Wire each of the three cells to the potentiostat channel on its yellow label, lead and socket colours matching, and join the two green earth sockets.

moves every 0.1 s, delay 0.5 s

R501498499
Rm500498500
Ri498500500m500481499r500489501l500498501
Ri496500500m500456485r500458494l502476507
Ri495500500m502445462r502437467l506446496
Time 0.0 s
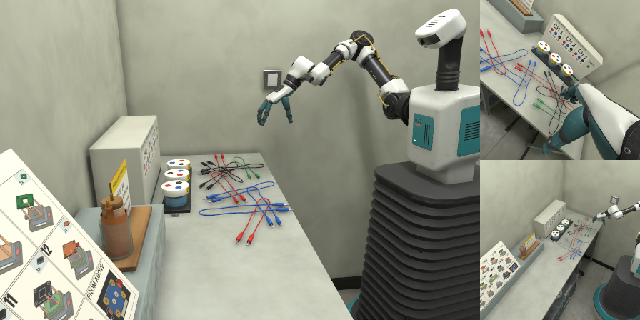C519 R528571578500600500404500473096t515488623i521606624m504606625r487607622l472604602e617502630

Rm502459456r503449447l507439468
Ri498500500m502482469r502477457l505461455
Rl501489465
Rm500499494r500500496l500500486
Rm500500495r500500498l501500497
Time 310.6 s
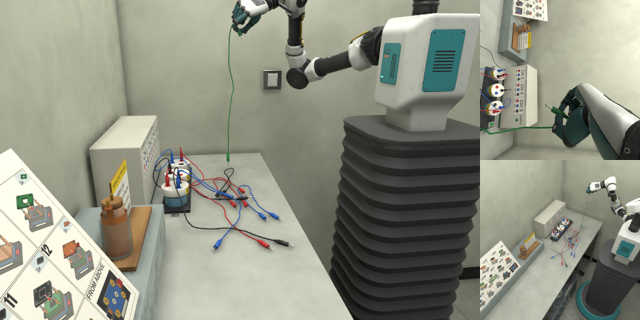C519 R490491569438575521447480417000t519537606i519556608m506545563r490543556l478542551e554528605

hold
hold
hold
R502498493500498501500t502521486i505479483
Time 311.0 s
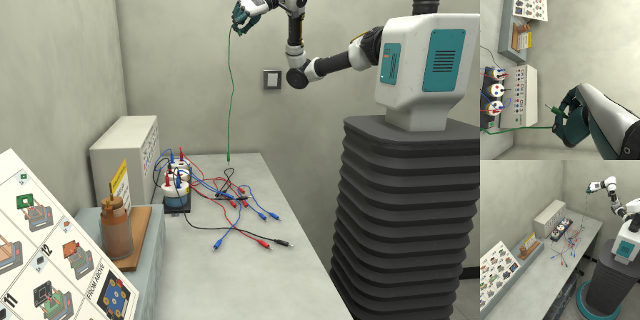C519 R490491569438575521447480417000t519537606i519556608m506545563r490543556l478542551e554528605

R504498487500496501500
R507498479500493502500
R509498472500490502500
R511498467500488503500t502518489i504481486r500500499
R511498464499487503500t501514492i503485489m500500498r500501498l500500499
R513498458497484503500t500509495i502489492
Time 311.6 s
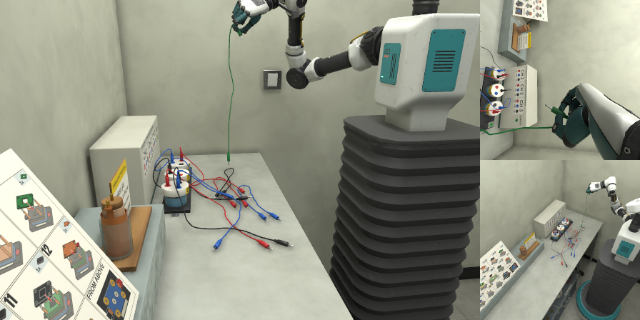C519 R490491568437575520449479417000t519536606i519556608m506545563r490543556l478542551e554529605

R515498452496482502500t500509496i502489493m500500499
R517499449494481502500t501511495i501488492m500500501r500500501l501500500
R517499447493480502500t502511495
R517499447491479500500t502511494
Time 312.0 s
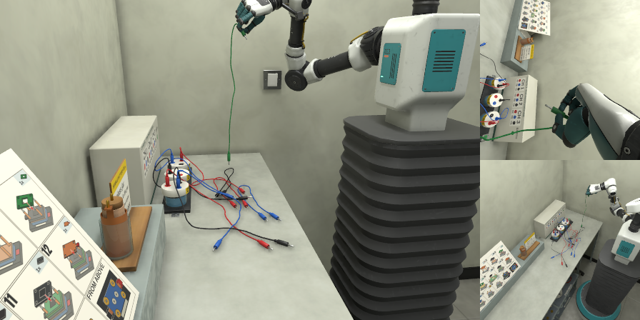C519 R494491556432573511462478410000t519536606i519556608m506545563r490543556l478542551e551531601

R517498448489479499500t502511495
R517499448487479498500t502510495i501489493
R517499448485480497500t502511494i501488492r499499500
R516499448483480494500t502510495i501490493
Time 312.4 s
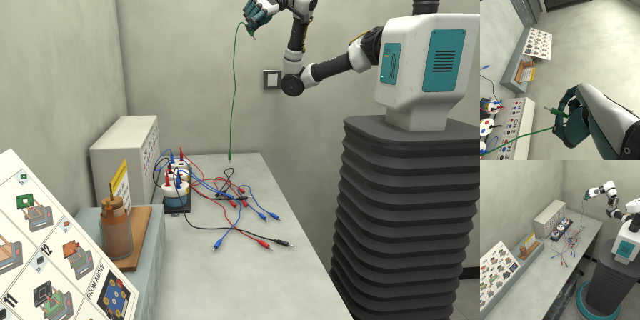C519 R499491539430571491484472405000t518535606i520556608m506545561r490544554l477542550e547535593

R516499450483481493500
R513499461486485494500t502511495i502488492l500499501
R510499472489489495500t502510496i501489493
R506499487494495497500
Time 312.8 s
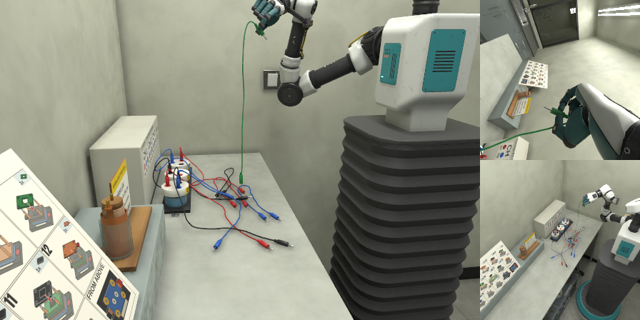C519 R506491516437567461511458410000t518535606i520555608m506545562r490544555l478542550e542543578

R503499496t501510495i502490493
hold
R501498499
hold
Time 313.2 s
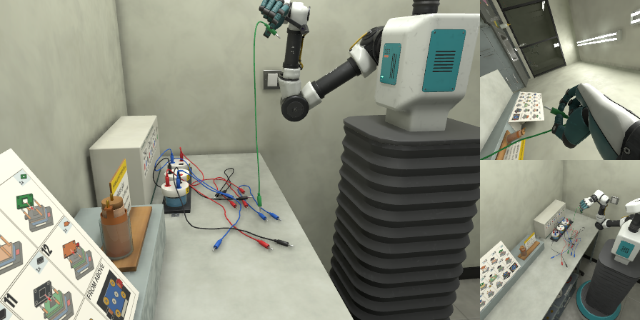C519 R513491496457559432528437428000t519535606i519555607m506545562r489543556l478542550e542552556

hold
hold
hold
B500498500
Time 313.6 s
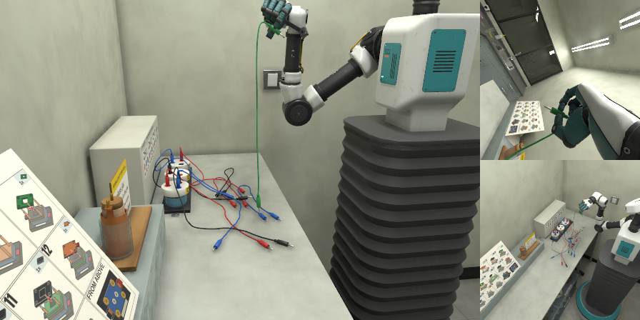C519 R514491493462556427530432432000t519535606i521555608m506545562r489543556l477541551e543555553

B500492500
B500483500
B501474500
B501466500
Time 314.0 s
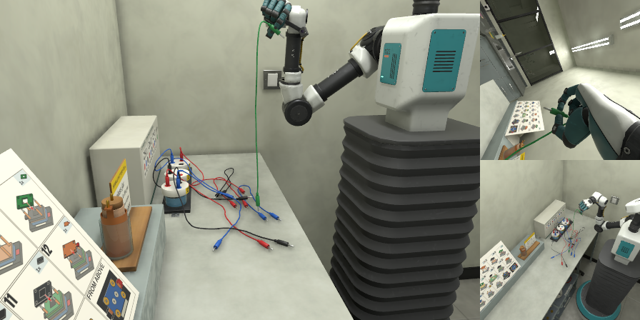C519 R514491492462557427530433432000t518535606i522555607m506545562r489543556l477541551e543554553

Rt503511495i499489493 B501459500
B501453499
B501450499
Ri502490493 B501448499
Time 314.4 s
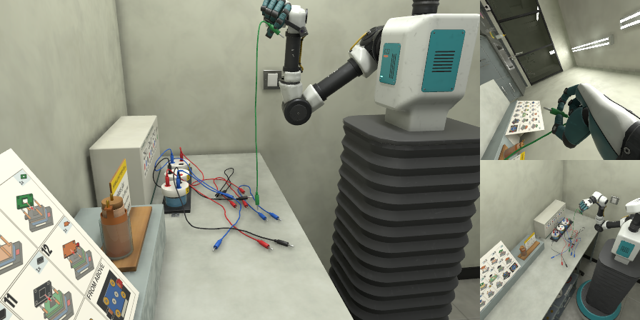C519 R513491496462557427530433432000t518535606i522555607m506545562r489543556l477541551e542554560

B501449500
B501449500
B501452500
B501456499
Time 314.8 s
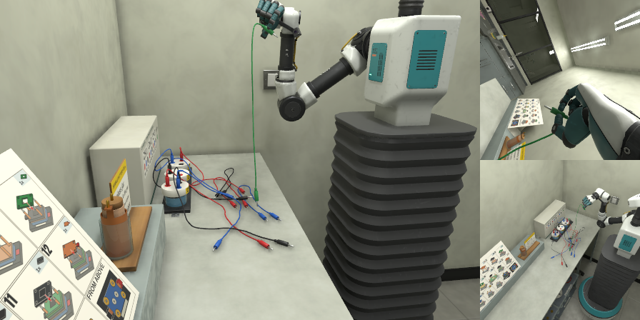C519 R510491515462557427529433432000t520535606i519555607m506545562r489543556l477541551e539554579

B501463499
B501470500
B500479500
B500488500
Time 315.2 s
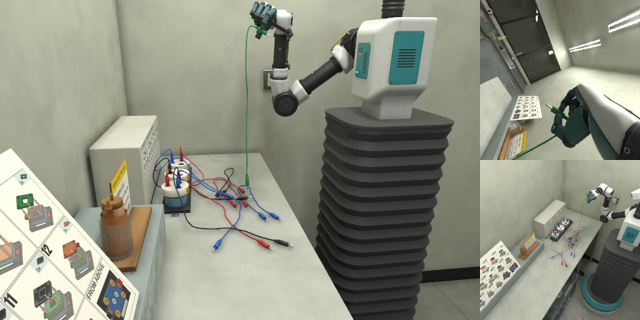C519 R507491535462557427529433432000t520535606i519555607m506545562r489543556l477541551e537554594

hold
hold
hold
hold
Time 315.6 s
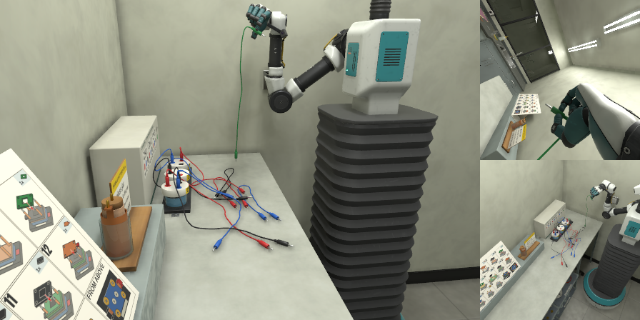C519 R505491552461556427529432432000t520535606i519555607m506545562r489543556l477541551e534554609

hold
hold
hold
Rt500510495
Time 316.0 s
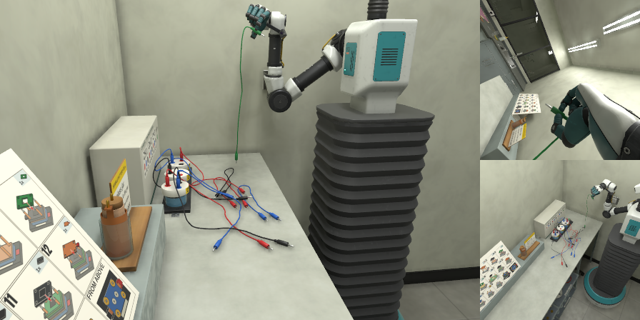C519 R505491553461557427529433432000t520535606i519555607m506545562r489543556l477541551e534554611

hold
hold
hold
hold
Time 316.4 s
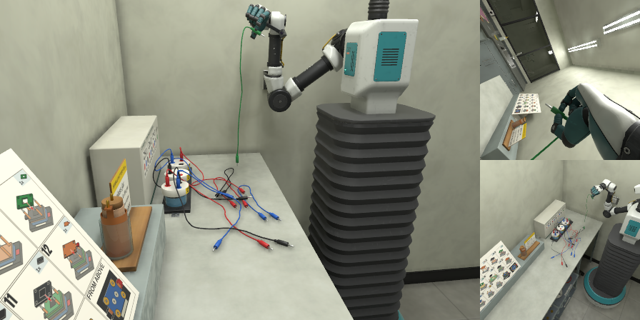C519 R504491554461557427529433432000t520535606i519555607m506545562r489543556l477541551e534554614

hold
hold
hold
hold
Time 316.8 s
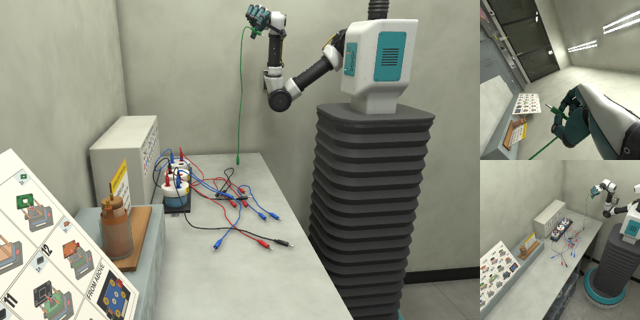C519 R505491554461557427529433432000t520535606i519555607m506545562r489543556l477541551e534554613

hold
hold
hold
hold
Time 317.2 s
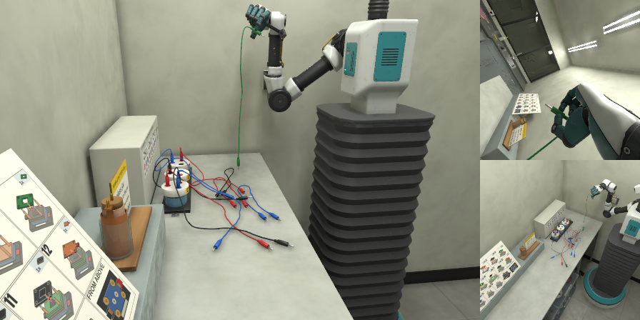C519 R505491554461557427529433432000t520535606i519555607m506545562r489543556l477541551e534554614

hold
hold
hold
hold
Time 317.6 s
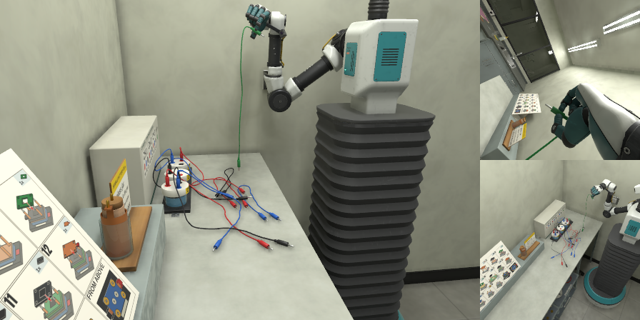C519 R505491554461557427529433432000t520535606i519555607m506545562r489543556l477541551e534554614

hold
hold
hold
hold
